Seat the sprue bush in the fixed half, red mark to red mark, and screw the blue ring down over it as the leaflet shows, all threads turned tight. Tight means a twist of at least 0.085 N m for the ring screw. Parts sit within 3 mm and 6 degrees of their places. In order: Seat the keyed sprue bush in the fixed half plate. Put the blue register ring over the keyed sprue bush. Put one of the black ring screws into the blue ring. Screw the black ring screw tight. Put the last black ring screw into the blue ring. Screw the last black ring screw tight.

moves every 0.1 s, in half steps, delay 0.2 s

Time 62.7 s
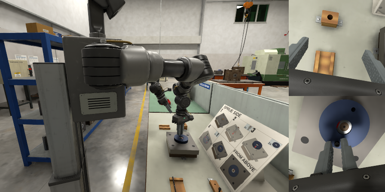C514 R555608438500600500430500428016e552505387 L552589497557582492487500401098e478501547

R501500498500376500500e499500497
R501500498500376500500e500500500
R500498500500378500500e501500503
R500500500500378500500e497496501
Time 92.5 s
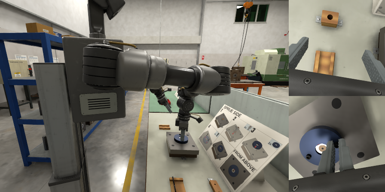C514 R554609423500600501450500413009e560515367 L552589497557582492487500401098e478501547

R500500500499634502500e500500500
R500498500499632502500e500498500
R500498500499634502500e500500500
R500498500500632500500e500498500
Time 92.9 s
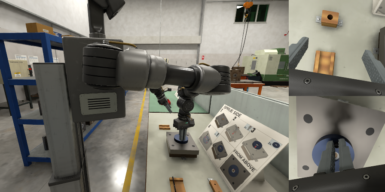C514 R554609423500600501401500485009e560515368 L552590497557582492487500401098e478502547

R500498500500634500500e500502500
R500498500500628500510
R500498500500590500507
R500498500502548501500
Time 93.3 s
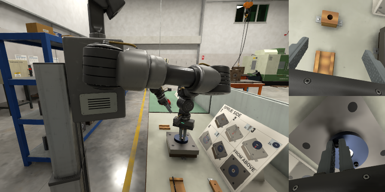C514 R554609423500600500426500567009e560516367 L552589497557582492487500401098e478501547

R500500500500516500500
hold
R500500500500500500500
hold
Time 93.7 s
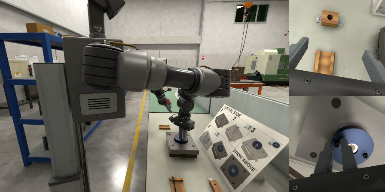C514 R554609423500600500442500581016e560518367 L552589497557582492487500401098e478501547

hold
hold
hold
R498500499500450500500
R498500499500400500500e501474507
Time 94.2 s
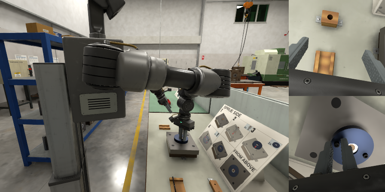C514 R554609423500600501442499581016e560518367 L552589497557582492487500401098e478501547

R500500500500370500500
R500498500500368500500e500462515
R500498500501368498500
R500498500501366498500
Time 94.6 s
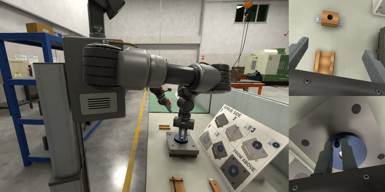C514 R554609423499600500402499520016e560513369 L552589497557582492487500401098e478501547

R498500499500368500500e496466518
R500500500500366500500
R500500500500366500500
R500498500501366498500e494460519
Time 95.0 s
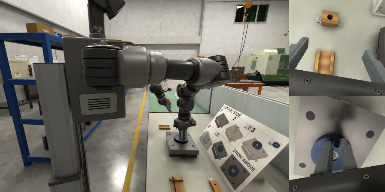C514 R554609423500600500423500436016e560506372 L552589497557582492487500401098e478502547

R500498500501366498500
R498498499500368500500e494474515
R498500499500368500500e498490505
R500498500500368500500e499496502
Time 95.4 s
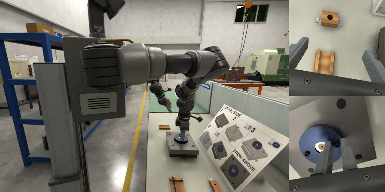C514 R554609423500600500503500400016e558499375 L552589497557582492487500401098e478501547

R501500498501366498500e500496500
R501500498500366500500e499496502
R500500500500366500500e500502500
R499498502500368500500e501506498
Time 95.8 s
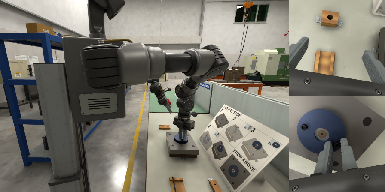C514 R554609423500600500580500440016e558498376 L552590497557582492487500401098e478502547

R498500499502366501500
R501500498500366500500e500498500
R501500498501368498500e501502498
R500500500501368498500e501504498
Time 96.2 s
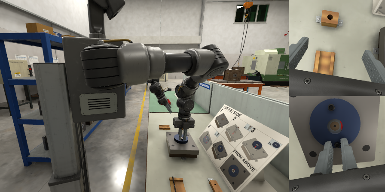C514 R554608423500600500597500525016e558498376 L552589497557582492487500401098e478502547

R500498500500366500500e500498500
R498500499500374500484
R500498500500410500500
R500498500500454500500
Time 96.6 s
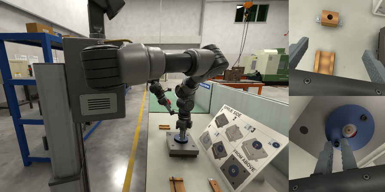C514 R554608423500600500542500591016e558498376 L552590497557582492487500401098e478502547

R500498500500484500500
hold
hold
hold
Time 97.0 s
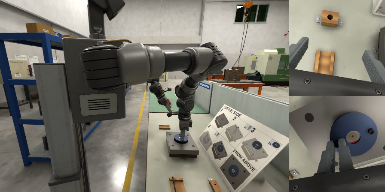C514 R554608423500600500521500598008e557497377 L552589497557582492487499401098e478502547

hold
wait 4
R500498500500550500500
R500498500500600500500
R500498500500630500500
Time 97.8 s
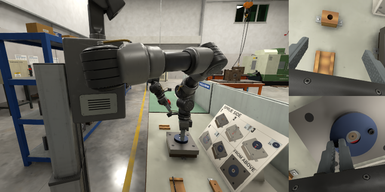C514 R554608423500600500531500595008e558497377 L552589497557582492487499401098e478502547

R500498500502632501500
R500498500502632501500
R500498500500634500500
R500498500500632500500
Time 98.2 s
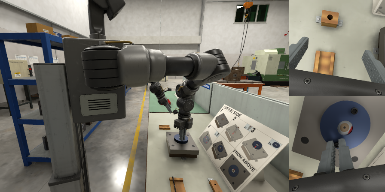C514 R554608423500600501593500537008e560504372 L552589497557582492487499401098e478502547

R500498500500632500500
R500498500500634500500
R500498500499634502500
R500498500501634503500e501524487
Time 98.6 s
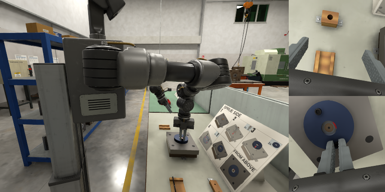C514 R554608423500600500587500450008e560512369 L552589497557582492487499401098e478502547

R500498500500634500500e500506496
R500498500500634500500
R500498500500634500500e500500500
R500498500500634500500e500498500
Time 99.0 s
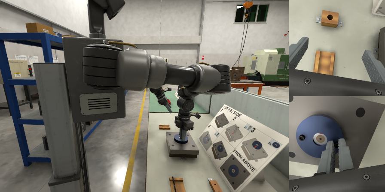C514 R554608423500600500515500401008e560515368 L552589497557582492487500401098e478502547

R500498500500632500500e501492498
R500498500500632500500e501496498
R500498500500632500500e500498500
R500498500500634500500e500496500
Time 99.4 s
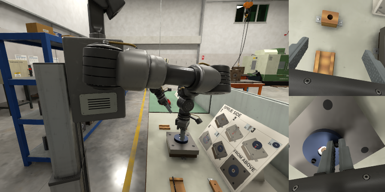C514 R554609423500600500432500427008e561515368 L552590497557582492487500401098e478502547

R500498500500634500500e500502500
R500498500499634502500e500498500
R500498500501634503500e501502498
R500498500502634501500e502496496
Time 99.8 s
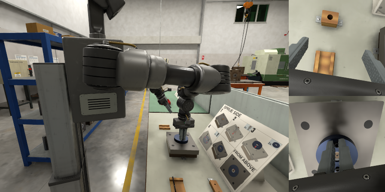C514 R554609423500600500400500507008e560515368 L552590497557582492487500401098e478502547

R500498500500626500510
R500496500500590500507e500506500
R500496500500548500500
R500498500500516500500
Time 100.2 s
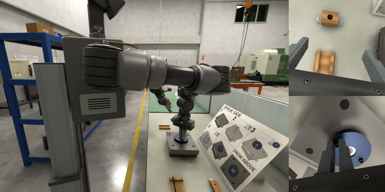C514 R554608423500600500436500577014e560516367 L552590497557582492487500401098e478502547

hold
hold
hold
hold
hold
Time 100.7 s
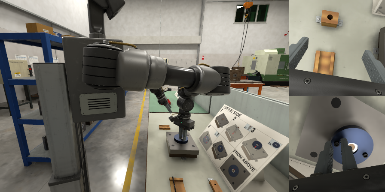C514 R554608423500600500442500581015e560516367 L552589497557582492487500401098e478502547

hold
R499502497
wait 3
R500498500500450500500
R500498500500400500500
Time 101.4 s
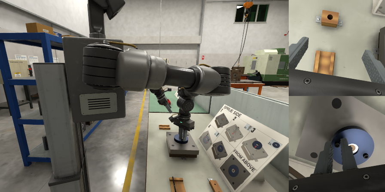C514 R554609423500600500442500581015e560516367 L552589497557582492487500401098e478502547

R499498502502370501500e501464513
R500500500500368500500
R500500500501368498500
R498500499501366498500
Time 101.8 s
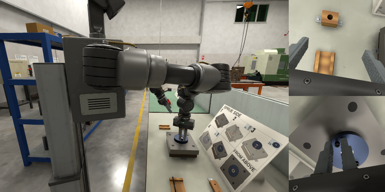C514 R554608423499600500405499531015e560511369 L552589497557582492487500401098e478502547

R500498500501366498500e496462518
R498500499500366500500
R500498500500366500500
R500498500500368500500e491464520
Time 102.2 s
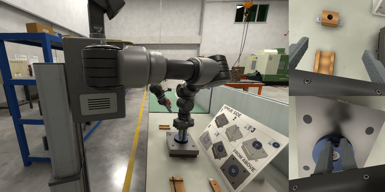C514 R554609423500600500417500444015e560504372 L552590497557582492487500401098e478502547

R500498500500366500500
R501500498500366500500e495480511
R500500500500368500500e503498499
R500500500503368499500e502502496
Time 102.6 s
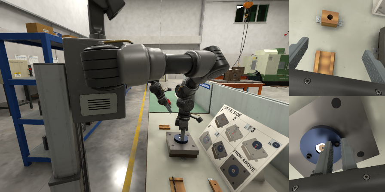C514 R554608423500600500492500400015e558498376 L552589497557582492487499401098e478502547

R501500498503368499500e502498496
R501500498501366498500e502502496
R500498500500368500500
R497500501500366500500e499502502
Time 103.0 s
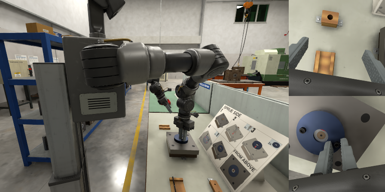C514 R554608423500600501573501431015e558498375 L552590497557582492487500401098e478502547

R500500500501366498500e501504498
R500500500501366498500e501506498
R501500498500366500500e500502500
R500500500500366500500e500502500
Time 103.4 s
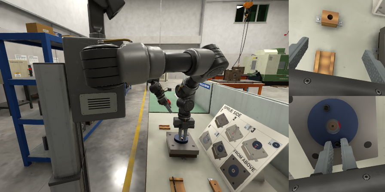C514 R554608423500600501599500514015e558499375 L552589497557582492487499401098e478501547

R498500499500366500500
R498500499501372498485
R500498500500412500500
R500498500500452500500
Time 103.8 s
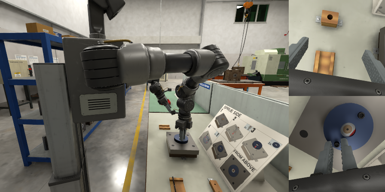C514 R554609423500600500551500586015e557497377 L552590497557582492487499401098e478502547

hold
hold
R501500498500500500500
hold
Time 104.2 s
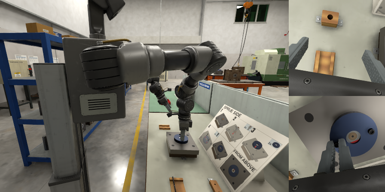C514 R554609423500600500522500598008e557495378 L552589497557582492487499401098e478502547

hold
hold
hold
hold
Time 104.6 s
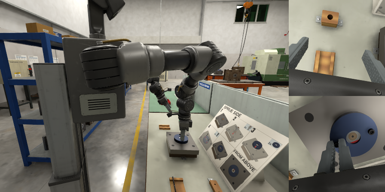C514 R554609423500600500522500598008e557495378 L552589497557582492487499401098e478502547

R500500500500550500500
R500500500500600500500
R500500500500630500500
R501500498500634500500
R501500498500634500500
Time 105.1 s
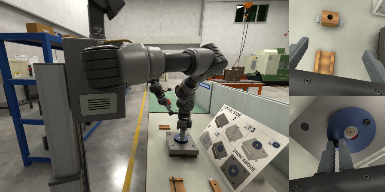C514 R554609423500600500568500574008e558499375 L552590497557582492487499401098e478502547

R501500498500632500500
R501500498500634500500
R501500498500634500500
R499500497500634500500
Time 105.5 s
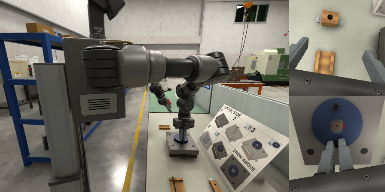C514 R554609423500600500600500493008e560507371 L552589497557582492487499401098e478502547

R498500499499634502500
R498500499501634503500
R498500499502632501500e501520487
R498500499500632500500e500506496
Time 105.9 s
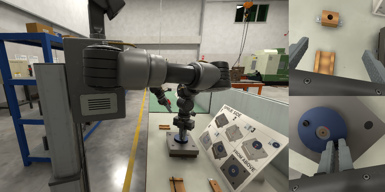C514 R554609423500600500556500417008e561514368 L552590497557582492487499401098e478502547

R498500499499632502500e499500502
R498500499499634502500e499502502
R498500499499634502500e500498500
R498500499500632500500e499504502
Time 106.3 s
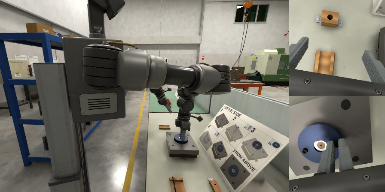C514 R554609423500600501470500405008e561515367 L552589497557582492487500401098e478502547

R498500499499634502500e500500500
R498500499499636502500e500504496
R498500499499634502500e500496500
R500500500500634500500e500500500
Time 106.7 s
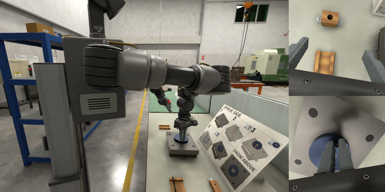C514 R554609423500600501407500463008e561515367 L552590497557582492487500401098e478502547

R500500500500634500500e500496500
R500500500499632502500
R500500500499626502510e499516493
R500500500502590501508
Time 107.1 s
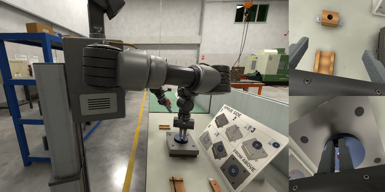C514 R554609423500600500413500550008e560516368 L552589497557582492487500401098e478502547

R500500500502548501500
R500500500500516500500
hold
R500498500500500500500
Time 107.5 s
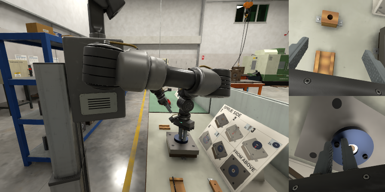C514 R554609423500600501442499581016e560518367 L552589497557582492487500401098e478502547

hold
hold
hold
hold
hold
